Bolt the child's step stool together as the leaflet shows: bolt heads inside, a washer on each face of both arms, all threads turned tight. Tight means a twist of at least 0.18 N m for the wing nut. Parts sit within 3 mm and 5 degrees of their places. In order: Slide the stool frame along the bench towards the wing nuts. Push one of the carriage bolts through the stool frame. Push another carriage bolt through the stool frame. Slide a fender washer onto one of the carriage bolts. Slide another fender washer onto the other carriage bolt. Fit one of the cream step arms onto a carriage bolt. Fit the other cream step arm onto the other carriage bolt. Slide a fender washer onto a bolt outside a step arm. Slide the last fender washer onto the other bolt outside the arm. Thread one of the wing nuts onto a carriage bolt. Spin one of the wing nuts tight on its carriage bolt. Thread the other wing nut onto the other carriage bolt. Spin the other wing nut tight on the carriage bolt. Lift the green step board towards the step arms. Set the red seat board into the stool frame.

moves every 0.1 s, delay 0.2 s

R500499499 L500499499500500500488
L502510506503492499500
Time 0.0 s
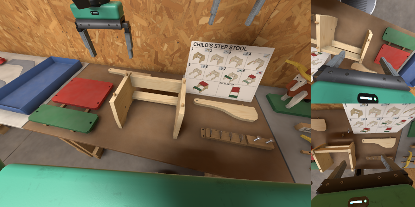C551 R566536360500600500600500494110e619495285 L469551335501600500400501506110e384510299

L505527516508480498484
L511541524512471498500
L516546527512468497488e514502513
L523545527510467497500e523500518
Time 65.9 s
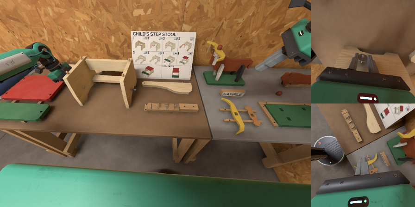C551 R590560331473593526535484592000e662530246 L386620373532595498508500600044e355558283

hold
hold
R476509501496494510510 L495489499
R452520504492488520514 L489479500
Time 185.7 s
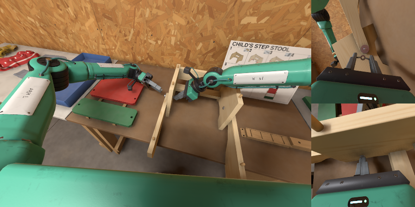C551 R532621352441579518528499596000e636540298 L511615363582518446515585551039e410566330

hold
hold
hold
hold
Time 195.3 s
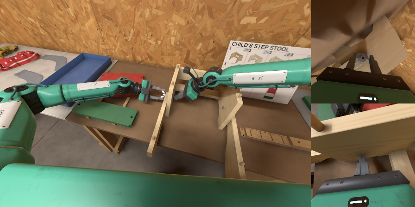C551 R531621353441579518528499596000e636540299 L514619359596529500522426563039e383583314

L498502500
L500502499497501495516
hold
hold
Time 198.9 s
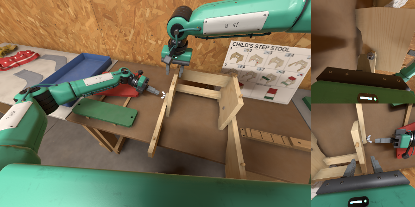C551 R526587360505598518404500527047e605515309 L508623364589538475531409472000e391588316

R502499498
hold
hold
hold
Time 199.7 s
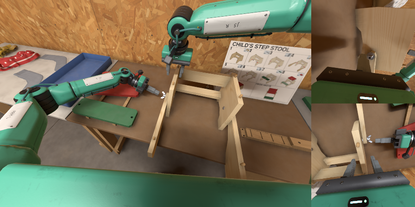C551 R527586359505598518404500527047e606515309 L508623364589538475531409472000e391588316

hold
hold
hold
hold
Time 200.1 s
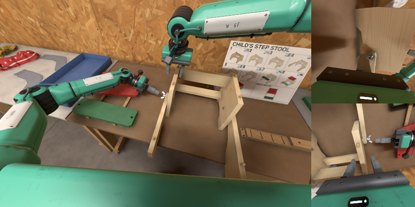C551 R527586359505598518404500527047e606515309 L508623364589538475531409472000e391588316

hold
hold
hold
hold
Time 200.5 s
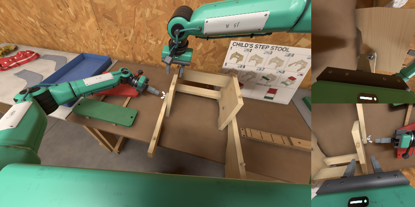C551 R527586359505598518404500527047e606515309 L508623364589538475531409472000e391588316

hold
hold
hold
hold
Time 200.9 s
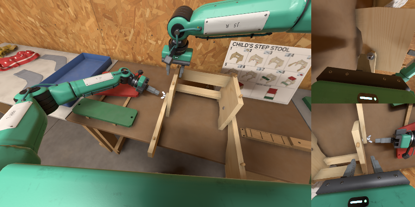C551 R527586359505598518404500527047e606515309 L508623364589538475531409472000e391588316

hold
hold
hold
hold
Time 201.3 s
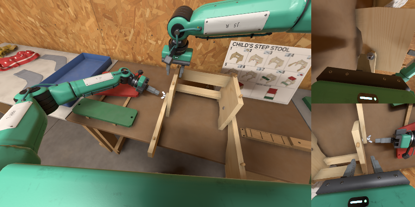C551 R527586359505598518404500527047e606515309 L508623364589538475531409472000e391588316

R503510502 L509500497
R505521504 L516500496
R506527505499501500500 L518500495
R506524505 L515499496
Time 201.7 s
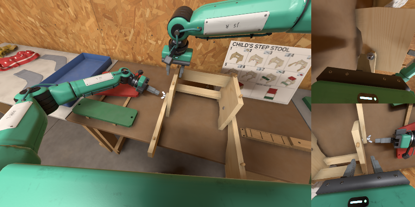C551 R527589360505598518404500527047e606517310 L510623364589538475530409472000e393588317

R504518503 L512499495
R502512501 L510499495
R500506500
hold
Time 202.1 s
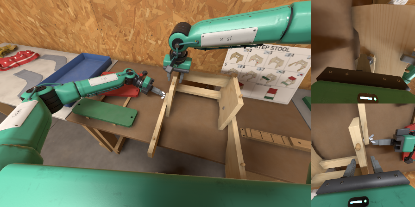C551 R529599362505598517404500528047e606522312 L516624362589538475531409472000e395588319

R500499499
R500498499500500500460 L500499499
R500498499500500500460
R500499499500500500460
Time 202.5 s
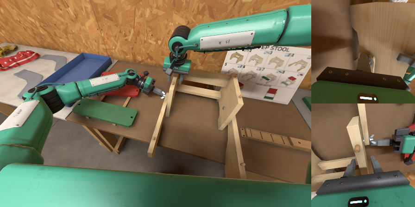C551 R529600362505598517404500528044e606522312 L517624362589538475531409472000e396588319

R500499499500500500478
hold
hold
hold
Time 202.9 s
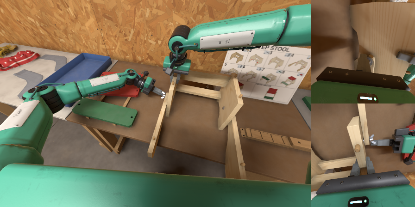C551 R529600362505598517404500528019e606522312 L517624362589538475531409472000e396588319

hold
hold
hold
hold
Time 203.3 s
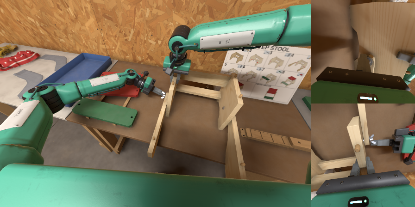C551 R529600362505598517404500528019e606522312 L517624362589538475531409472000e396588319

hold
R500501499 L501490500
R500502499 L501482501
R500503499 L500478498
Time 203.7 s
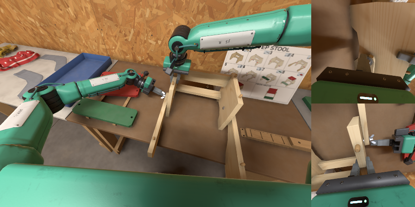C551 R529600362505598517404500528019e606522312 L517622362589538475531409472000e396588319

R500504499 L498480493
L496483487
L495491483
L494498481
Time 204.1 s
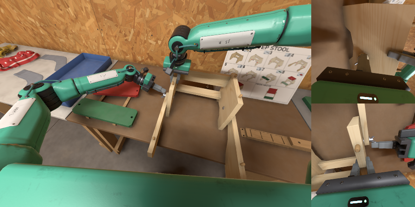C551 R529600363505598517404500528019e606522313 L516615361589538475531409472000e393584319

L494503481
L495510483
L497515488
L498519494
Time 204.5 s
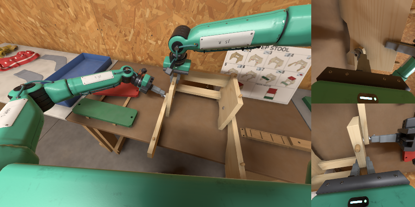C551 R529600363505598517404500528019e606522313 L514615353589538476531409472000e388584316

L499520500
L502519506
L504515512
L505508516
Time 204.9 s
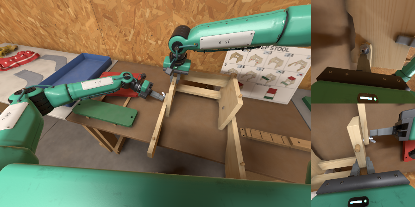C551 R529600363505598517404500528019e606522313 L514623352589537475530409472000e389589315

L506501518e514499509
L506494518
L505488517
L504483512
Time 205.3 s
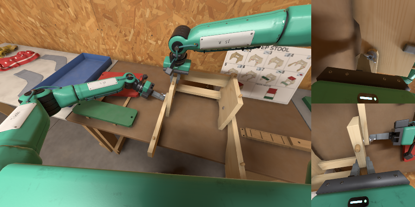C551 R529600363505598517404500528019e606522313 L516625358589537475530409472000e394589318

L502480504
L500479497
L498479493
L497482487
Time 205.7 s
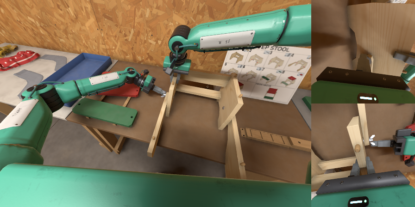C551 R529600363505598517404500528019e606522313 L517619362589538475531409472000e395586320

L495491483
L494499481
L494504481
L495511484
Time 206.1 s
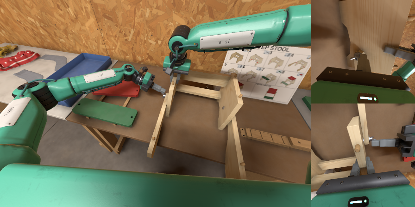C551 R529600363505598517404500528019e606522313 L515614357589538476531409472000e390583317

L497516488
L498520494
L500520501
L502519508
